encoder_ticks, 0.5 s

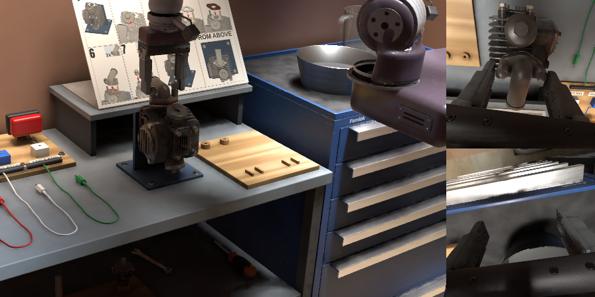R joints -8 0 34 123 0 23 8, 312 -153 223, 0 0 -100, 0 100 0, 94. L joints 30 30 31 75 -1 45 -36, 446 414 203, -1 0 -100, 13 99 0, 67. Torso joints 838. Base. Camera -791 1211 703, 72 -56 -40, -59 -80 6
1962,2050,2437,3446,2048,2308,2134,94,2385,2385,2405,2896,2038,2559,1636,67,838,0,0,2048

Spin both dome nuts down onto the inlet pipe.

1960,2047,2437,3449,2047,2308,2137,94,2413,2349,2414,2928,2043,2553,1602,66,838,0,0,2047
